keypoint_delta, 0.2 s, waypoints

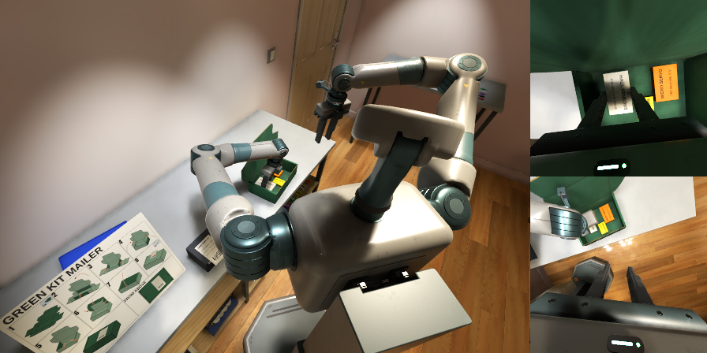R 260 627 814, -3 100 6, 88 0 48, 40. L 40 953 846, -17 98 9, 49 0 87, 55. Base. Camera 1845, 3 73 68, 100 -4 0

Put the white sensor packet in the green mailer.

R500500500500500500500500500 L500511499507500515492501489 B500500500
